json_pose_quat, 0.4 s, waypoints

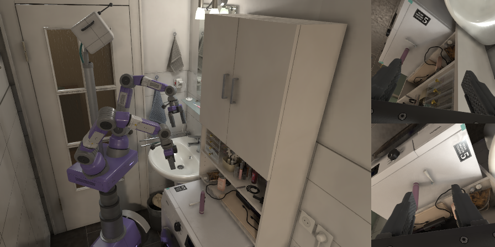R 502 -14 292, 19 14 -97, -41 91 4, 56. L 419 273 412, 35 -21 -91, 34 94 -9, 94. Camera 1013 -1198 1163, -31 85 -43, 93 36 2
{"right": {"position": [0.502, -0.014, 0.292], "rotation": [0.109, -0.208, 0.971, 0.046], "gripper": 0.056}, "left": {"position": [0.419, 0.273, 0.412], "rotation": [0.197, 0.160, 0.964, -0.078], "gripper": 0.094}}

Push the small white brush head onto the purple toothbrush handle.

{"right": {"position": [0.569, -0.007, 0.154], "rotation": [0.169, -0.315, 0.931, 0.071]}, "left": {"position": [0.472, 0.236, 0.328], "rotation": [0.275, 0.213, 0.932, -0.106]}}
